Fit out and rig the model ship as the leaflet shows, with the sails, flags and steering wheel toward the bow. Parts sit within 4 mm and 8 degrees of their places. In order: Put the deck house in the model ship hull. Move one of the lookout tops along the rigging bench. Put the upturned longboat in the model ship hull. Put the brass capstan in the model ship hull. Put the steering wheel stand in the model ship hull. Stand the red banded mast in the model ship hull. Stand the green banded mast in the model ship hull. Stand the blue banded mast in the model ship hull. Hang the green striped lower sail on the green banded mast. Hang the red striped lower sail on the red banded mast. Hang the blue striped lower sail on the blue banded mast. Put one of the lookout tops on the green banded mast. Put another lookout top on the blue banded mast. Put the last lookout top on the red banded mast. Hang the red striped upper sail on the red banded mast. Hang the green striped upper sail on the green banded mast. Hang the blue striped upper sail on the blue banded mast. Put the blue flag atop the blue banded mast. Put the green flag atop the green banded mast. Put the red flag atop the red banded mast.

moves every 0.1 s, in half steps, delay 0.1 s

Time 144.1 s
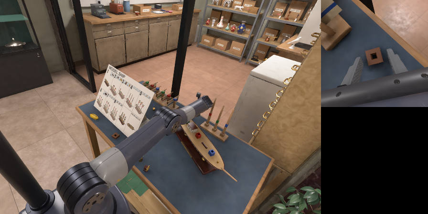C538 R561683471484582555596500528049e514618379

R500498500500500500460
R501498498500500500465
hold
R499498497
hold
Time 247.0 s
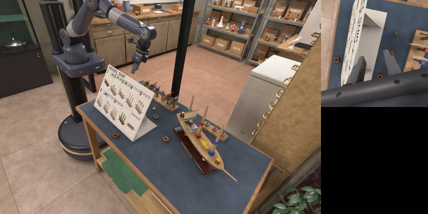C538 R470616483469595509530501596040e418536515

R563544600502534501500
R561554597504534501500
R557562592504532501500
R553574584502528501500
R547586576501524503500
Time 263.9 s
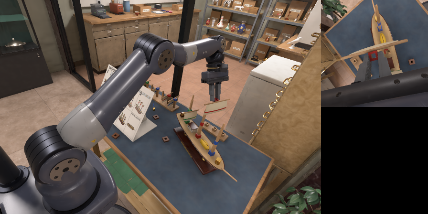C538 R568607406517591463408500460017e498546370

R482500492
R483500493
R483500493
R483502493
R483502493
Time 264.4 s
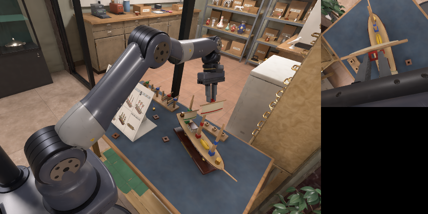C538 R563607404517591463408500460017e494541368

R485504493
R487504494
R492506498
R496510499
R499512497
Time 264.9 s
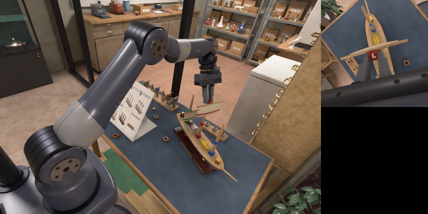C538 R560609403517591463408500460017e492538367

R499512497
R499518497
R499524497
R499524497
R499520497
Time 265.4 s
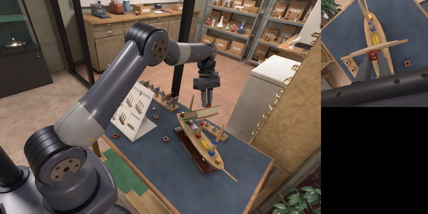C538 R560614403516591463408500460017e493539368

R499516497
R499514497
R501512498
R501510498
hold
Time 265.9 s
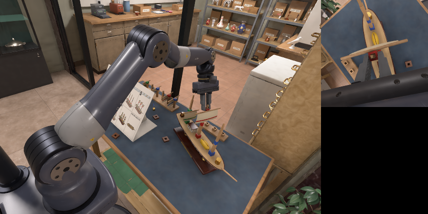C538 R560619403516591463408500460017e494540369

R499500497
hold
hold
hold
R498518499
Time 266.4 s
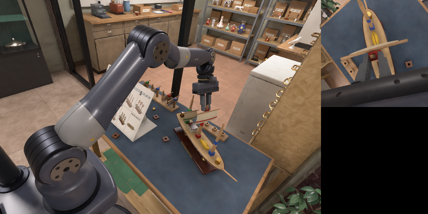C538 R560619403516591463408500460017e494541369

R498540499
R499556497
R499558497
R499552497
R501540498
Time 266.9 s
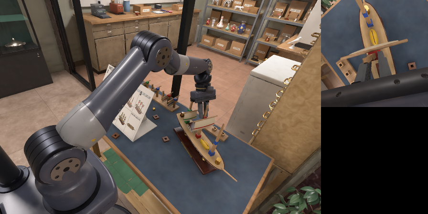C538 R560632403516591463408500460017e496545371

R499528497
R499518497
R499508497
R499504497502500501500
hold
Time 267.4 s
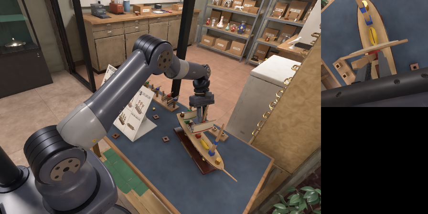C538 R560637403517591463408500460017e497547372

hold
R499504497500500500517
hold
hold
hold
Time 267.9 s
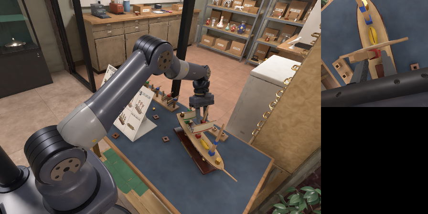C538 R560638403517591463408500460034e497548372

R499486497
R501468498
R500440500
R500412500
R498394499
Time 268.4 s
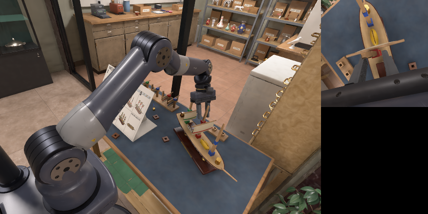C538 R560629403517591463408501460034e496545371

R499388497
R498400506501496503500
R495422515503490505500
R488454538505476506512
R479480565505456510500
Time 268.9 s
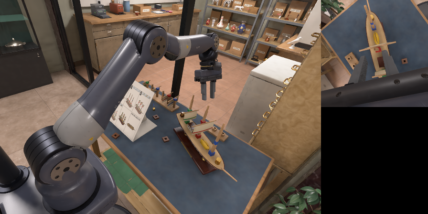C538 R560604406517592466411499455035e492537367

R473500584507442511500
R470518593509434511500
R469530599510430509500
R468538601508430507500
R469542599507430504500
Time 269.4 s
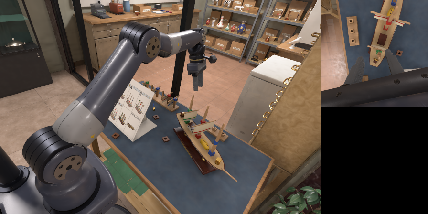C538 R552607431523596484451497413046e488540374

R469546599508430502500
R471552598507430498500
R469560599506428495500
R469566597504430493500
R470572595506432489500
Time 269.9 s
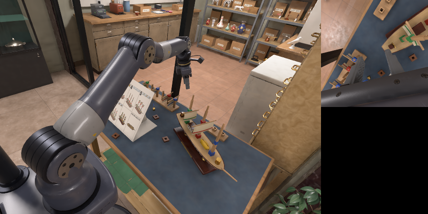C538 R544622458527596505515501401046e484550384

R472580594504434487500
R475586586504440487500
R478592571504448487500
R483588553504460489500
R489576534502476492500
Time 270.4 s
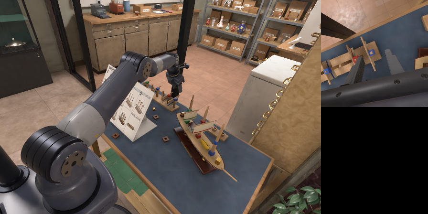C538 R536645482530592523565498424046e482569394

R495558517501488496500
R499532504
R501512498
hold
hold
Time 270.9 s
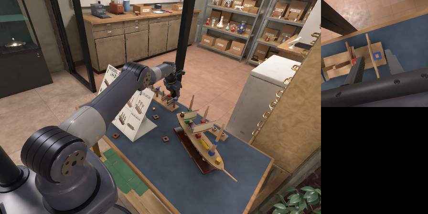C538 R535656486531592526571496430046e481580397

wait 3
R501498496
hold
R501498496
hold
hold
R501516496
R501534496
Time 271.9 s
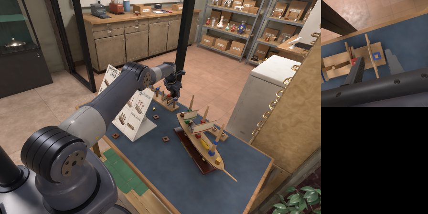C538 R536656485531591526571496430046e482580397

R501536496501498498500
R499526497
R499512497
hold
hold
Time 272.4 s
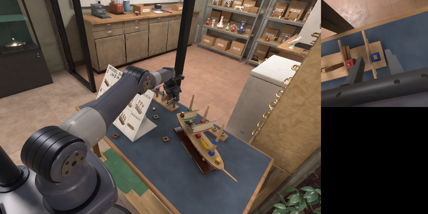C538 R536663485531591527572496430046e482584398

R499498496502500501460
R499498497502500501460
R501498498500500500460
R501498498500500500467
hold
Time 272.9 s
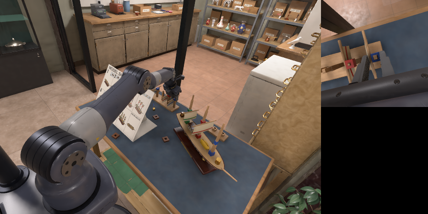C538 R536664485531591527572496430024e482584398

hold
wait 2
R501478498
R501454498
R499422497
R499402497
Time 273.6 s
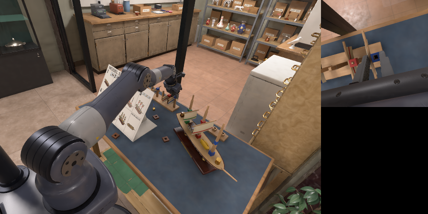C538 R536657485531591527572496430023e482581397

R499394497
R501400496
R501422496
R501448498
R499474497
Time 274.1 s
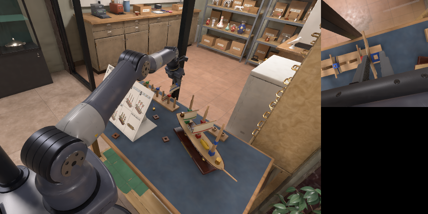C538 R536633485531591527572496430023e480567395

hold
hold
hold
B500496500
B500485499
B500470497
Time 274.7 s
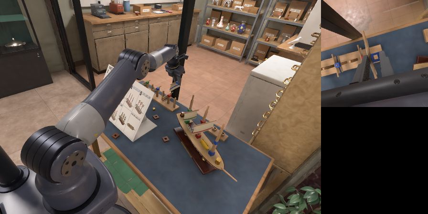C538 R536631485531591527572496430023e481566394

B499456495
B499447495
B499444495
B499447495
B499456495
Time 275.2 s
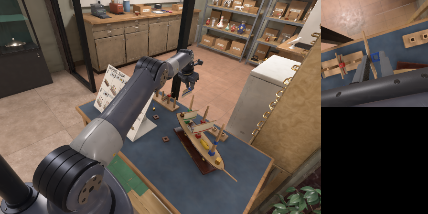C538 R556631467531591527571497429023e499566377

B499468497
B500483498
hold
hold
hold
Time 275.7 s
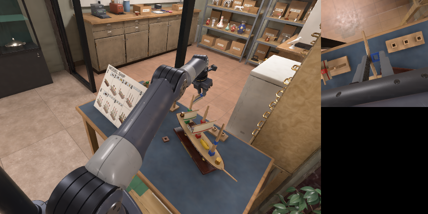C538 R568631455531591527570497429023e510566366

hold
hold
B504500500
R499498497 B511499501
B515499501
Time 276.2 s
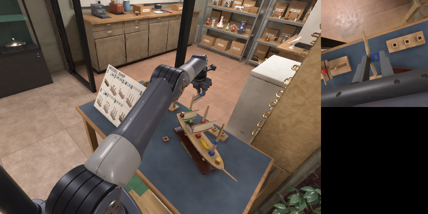C538 R568631456532591526570496428023e510566367

B510499501
hold
hold
hold
hold
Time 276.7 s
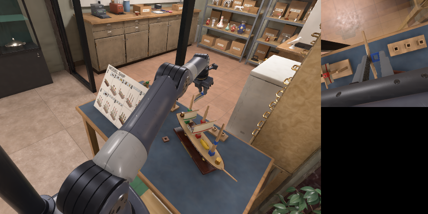C538 R571631459532591527570496429023e513566369

hold
hold
R511496487503508505500
R524494472505520510500
R533484450507536517500
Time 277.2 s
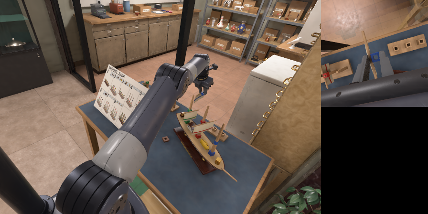C538 R571631458531591526568498427023e514566369

R533472429507548523500
R530462417508558528500
R525462414507564530500
R520464416505568529500
R518466418504568528500
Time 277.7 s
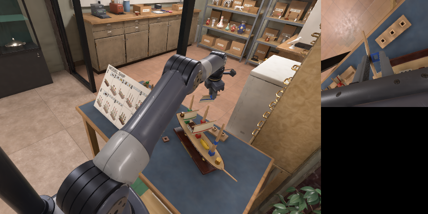C538 R580624440522595521527515405023e520555360

R514468423502568526500
R511468426500568525500
R508470427497570524500
R508474429495568523500
R505474432495568522500
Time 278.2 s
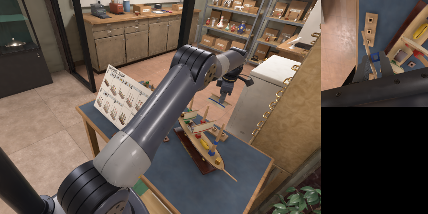C538 R583616419508599513460515410023e524545350

R504474436493570521500
R501476437490570518500
R501480437488570517500
R500480439486568517500
R499480443484568516500
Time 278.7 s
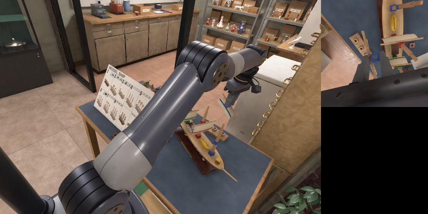C538 R584610402495600504411498454023e527541343

R497480444483570515500
R496484446481570513500
R494486448479570512500
R493486449477568512500
R492488451476566509500
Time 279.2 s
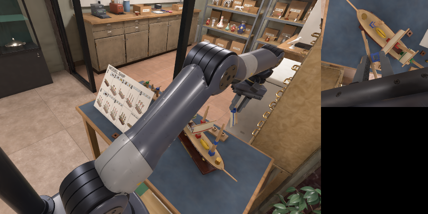C538 R584606388481598496403483519023e530540338

R491492455474568509500
R488494458470568507500
R486498464470566507500
R484504476471558505500
R483510488473550504500
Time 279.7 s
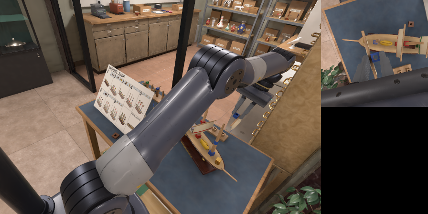C538 R581604377469594488436489576023e532540335

R484516505483534501500
R485518514492518499500
R490512512496508501500
hold
hold
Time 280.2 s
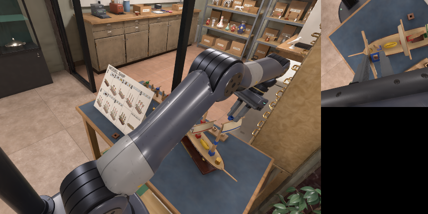C538 R578608377463591483460500592023e533543338

hold
hold
hold
R498498499
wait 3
R493500496
R487502494502502501500
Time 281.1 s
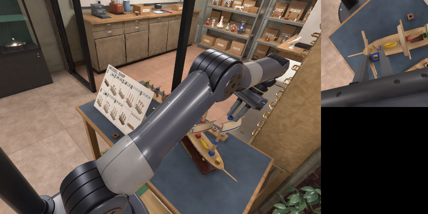C538 R578608378463591484460500592023e533543338

R483502493
R484502491
R485500493503500499500
R485502493
R486504491
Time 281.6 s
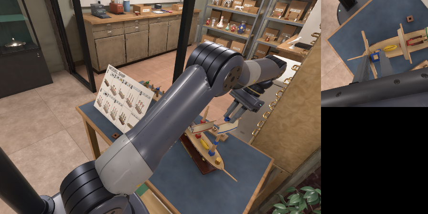C538 R574609376463592486461498592023e530539336

R488506492500502500500
R493508496
R497510497
R499510497
R499512497
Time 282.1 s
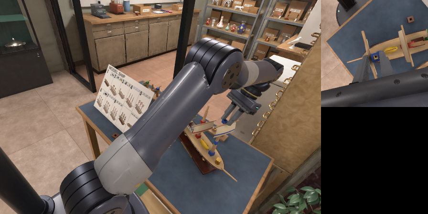C538 R572611375462592486461498592023e529537335

R499518497
R498522499
R498524499
R499522497
R499518497
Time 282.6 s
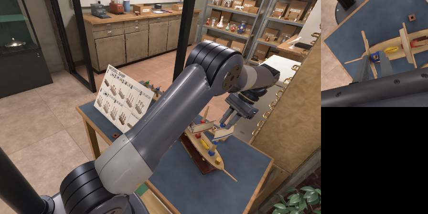C538 R572617375462592486461498592023e530538336

R499512497
R499510497
R499510497
hold
hold
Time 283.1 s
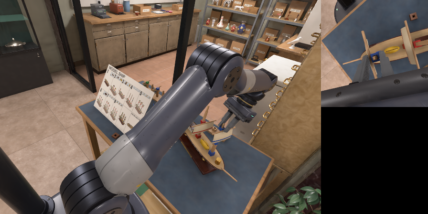C538 R572621375462592486461498592023e531539336

hold
R500518500
R500540500
R499556497
R499558497
R499552497
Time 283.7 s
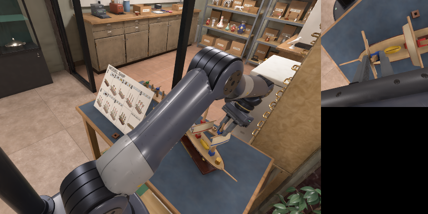C538 R572628375462592486461498592023e532542337

R499542497
R499528497
R499518497
hold
R498506499
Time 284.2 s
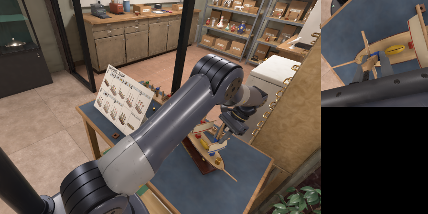C538 R572638375462592486461498592023e535546339

hold
hold
R497506497502500501517
hold
hold
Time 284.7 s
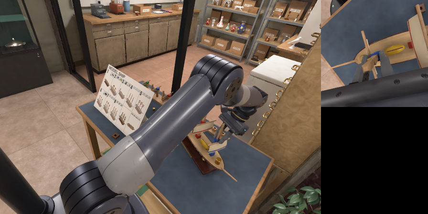C538 R572639375462592486461498592028e535547339

hold
R500492500
R501476498
R499454497
R499426497
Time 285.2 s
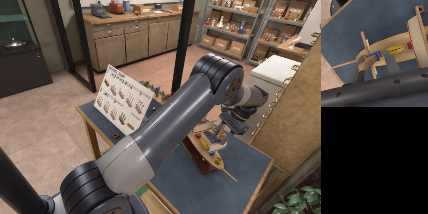C538 R572636375462592486461498592040e534546339

R500402500
R500396500
R498404499500498500500
R490432497503492499500
R483464495507484498514
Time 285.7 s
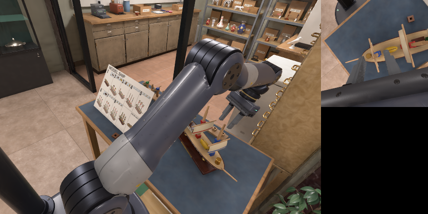C538 R572612375463592487460497592040e529537335

R467494492516470497500
R451516491521456492500
R441530494525444489500
R438536497525438489500
R440540498525436489500
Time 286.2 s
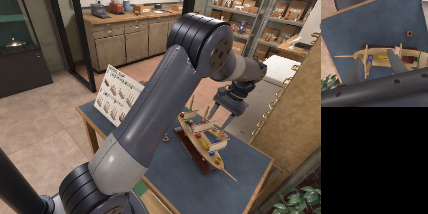C538 R560614374474596490428487568054e519525331

R441542500523434486500
R444544505519432485500
R446544510517432485500
R450546513516432484500
R451546514514434483500
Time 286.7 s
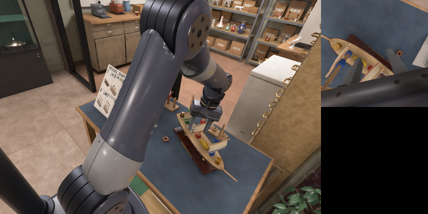C538 R545627375491600497401491509054e507517329

R454548519510432482500
R457550522508432482500
R460550527506432481500
R461550530503432478500
R464550533501434477500
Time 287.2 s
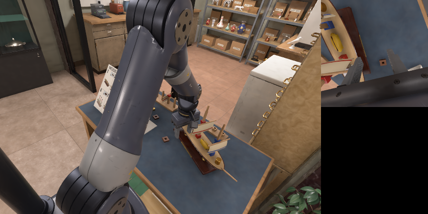C538 R533641382508600505415509448054e500517334

R468552536498434479500
R471552539497434476500
R472554542493434475500
R475554545491434474500
R480556550490434474500
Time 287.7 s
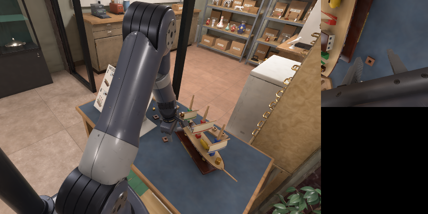C538 R525655393525596511466520408054e495525347

R481556553488436473500
R484558556486438472500
R487554553486444472500
R491552548485452474500
R495542536489466482500
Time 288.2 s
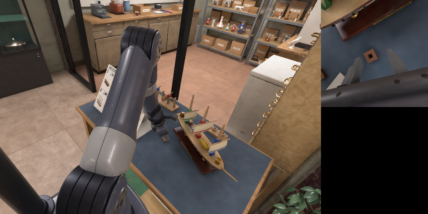C538 R520671408541590518526507404054e490540364

R499530523493478489500
R499514508497488495500
R500504500
hold
hold
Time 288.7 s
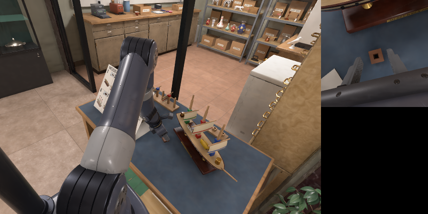C538 R520677412544587520540500408054e488548370

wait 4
R503498499
hold
R501498496
hold
R501506498
R501522496
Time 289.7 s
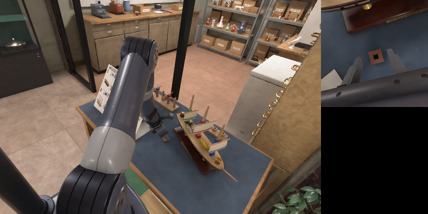C538 R520677412544587520540500408054e488548370

R501530496
R501526496
R501516498
R499508496
hold
